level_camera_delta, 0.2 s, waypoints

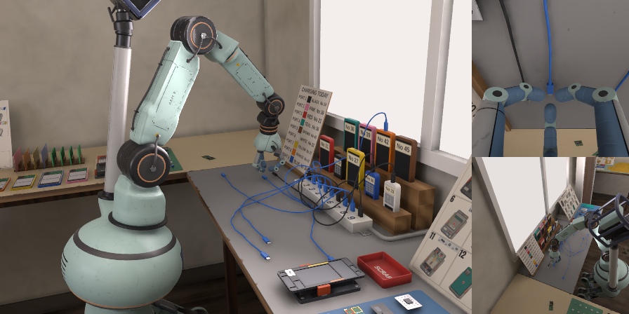R 83 478 1431, -7 97 21, -97 -12 21, 17, tips 0 -17 133, 14 8 132, -14 8 133. Base. Camera 515, -1 29 96, 100 4 0

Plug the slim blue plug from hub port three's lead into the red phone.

R500517504500499500501t500500499i500500500m500500500
